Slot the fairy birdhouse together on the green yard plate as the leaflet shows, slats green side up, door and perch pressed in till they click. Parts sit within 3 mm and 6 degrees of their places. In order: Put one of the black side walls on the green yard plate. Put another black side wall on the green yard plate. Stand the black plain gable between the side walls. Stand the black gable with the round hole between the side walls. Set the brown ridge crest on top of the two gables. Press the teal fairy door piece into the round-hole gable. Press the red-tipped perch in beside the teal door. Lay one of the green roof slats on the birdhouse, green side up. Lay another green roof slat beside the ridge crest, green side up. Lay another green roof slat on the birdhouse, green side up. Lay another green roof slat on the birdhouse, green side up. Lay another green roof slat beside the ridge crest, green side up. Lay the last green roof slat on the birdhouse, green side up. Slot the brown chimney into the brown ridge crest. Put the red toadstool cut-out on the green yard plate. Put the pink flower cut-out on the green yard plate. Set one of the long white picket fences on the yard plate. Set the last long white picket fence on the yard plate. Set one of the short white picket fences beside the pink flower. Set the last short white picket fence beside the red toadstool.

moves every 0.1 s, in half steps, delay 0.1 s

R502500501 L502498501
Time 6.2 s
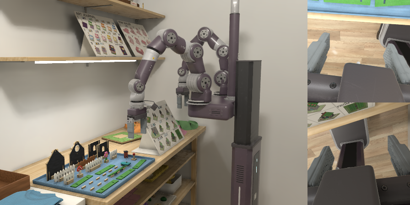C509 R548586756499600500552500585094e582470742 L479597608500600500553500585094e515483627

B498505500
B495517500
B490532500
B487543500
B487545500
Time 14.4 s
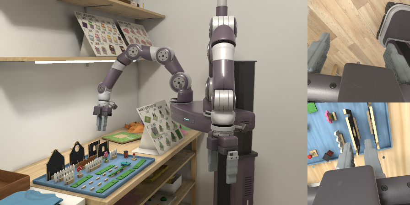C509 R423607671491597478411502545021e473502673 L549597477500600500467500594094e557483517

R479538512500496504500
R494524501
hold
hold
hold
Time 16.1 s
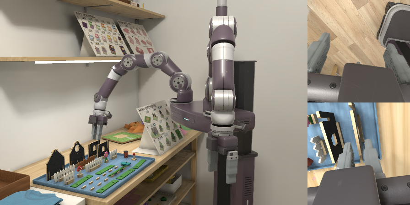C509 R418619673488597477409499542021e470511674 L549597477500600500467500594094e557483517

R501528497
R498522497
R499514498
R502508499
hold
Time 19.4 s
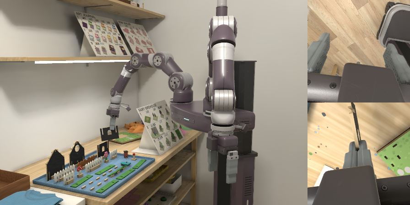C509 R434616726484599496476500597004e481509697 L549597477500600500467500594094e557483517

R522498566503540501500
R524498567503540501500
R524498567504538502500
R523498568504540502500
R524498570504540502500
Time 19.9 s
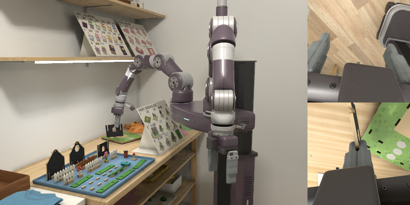C509 R440616743483598503512499599004e485512704 L549597477500600500467500594094e557483517

R523498573503538505500
R524498574503538505500
R524498579503540505500
R527498582503540505500
R530498587503538505500
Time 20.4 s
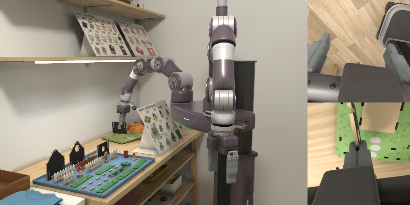C509 R446616763482598511546499589004e490517712 L549597477500600500467500594094e557483517

R530500587501534506500
R528506584502530508500
R520520563503522505500
R511528538504512502500
R504520514
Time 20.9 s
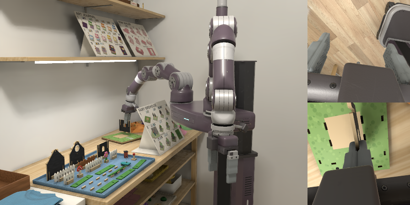C509 R452619783481597517568501574004e495529721 L549597477500600500467500594094e557483517

R502506503
R501498497500500500500
hold
R502498499
hold
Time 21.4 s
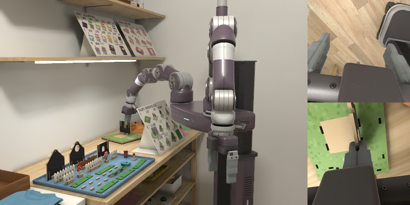C509 R453621784481597518568500573004e495532721 L549597477500600500467500594094e557483517

R504498500
R507498500
R507500500
R504504500
R502506499
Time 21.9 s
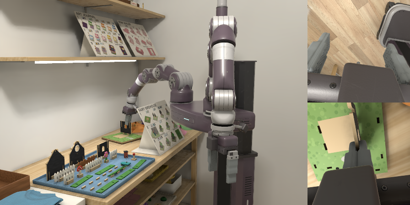C509 R454621784481597517568500573004e496533722 L549597477500600500467500594094e557483517

R502506499
R501506497501498502500
R501506497
R500504500
R500502500
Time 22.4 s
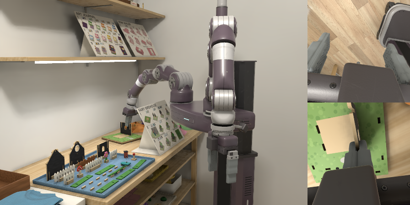C509 R454623784480596518567500574004e496534722 L549597477500600500467500594094e557483517

hold
hold
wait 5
R501500497
R501504497
hold
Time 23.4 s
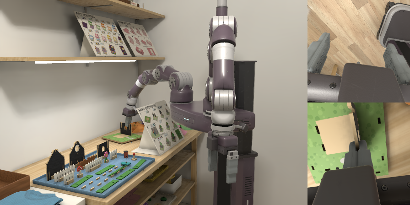C509 R454624784480596518568500574004e496534722 L549597477500600500467500594094e557483517

R500502500500500500517
hold
hold
hold
R502492496
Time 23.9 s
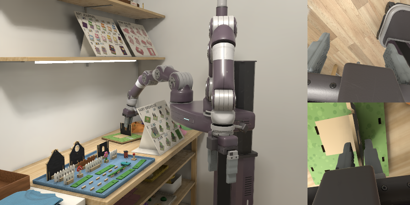C509 R453625784480596518568500574021e496535722 L549597477500600500467500594094e557483517

R506468494
R509446488
R506446471500504500500
R499458452499508498500
R488474426496514498500
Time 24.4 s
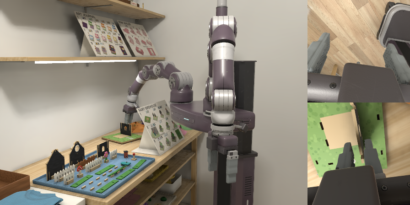C509 R454617782480596518568500573021e496525720 L549597477500600500467500594094e557483517

R480484405496520498500
R477492390496528498500
R477492385496532498500
R476494384495534499500
R477494385496536498500
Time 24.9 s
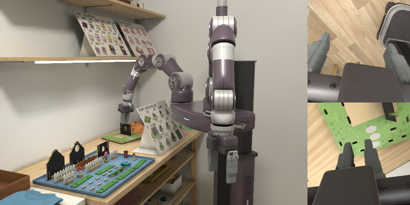C509 R449613758485597520582501558021e491509708 L549597477500600500467500594094e557483517

R476494388496538498500
R475494386496538498500
R476494388496540498500
R478494387498540497500
R478492391499540498500
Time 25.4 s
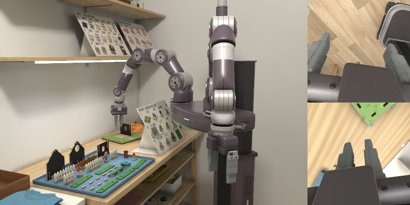C509 R442611726494598521597501524021e482501687 L549597477500600500467500594094e557483517

R477494390500540500500
R477494390500540500500
R475494386502540499500
R475494386502538499500
R476494388502536499500
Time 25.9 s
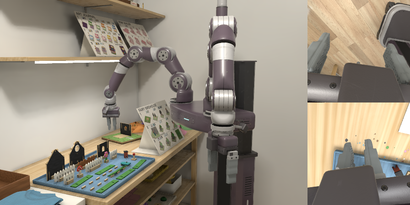C509 R436610700502597523600500492021e478500673 L549597477500600500467500594094e557483517

R476494388502534499500
R475494389502530499500
R476498395500526500500
R479506408501520502500
R488520437501512502500
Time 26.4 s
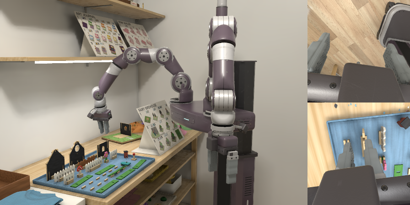C509 R429609669509597524593501462021e472504654 L549597477500600500467500595094e557483517

R495532468500506500500
R499524491
hold
hold
hold
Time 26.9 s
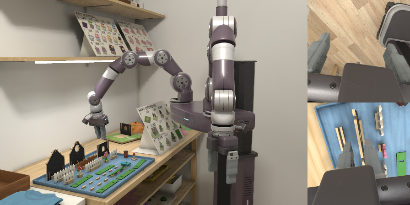C509 R428614662510597524591501458021e470508651 L549597477500600500467500594094e557483517

hold
hold
hold
R502500503
hold
hold
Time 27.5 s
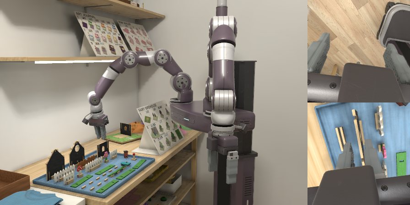C509 R428614662510597524591501458021e470508651 L549597477500600500467500594094e557483517

hold
R503516505
R505534509
R505540509
R504536507500502500500
R503528505
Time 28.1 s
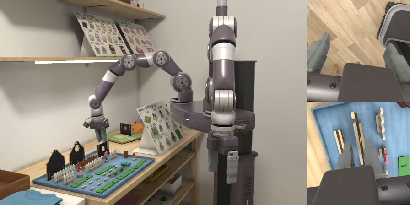C509 R428621664510597524591501458021e468513652 L549597477500600500467500594094e557483517

R503522505
R502514503
R502508503
hold
R501500502
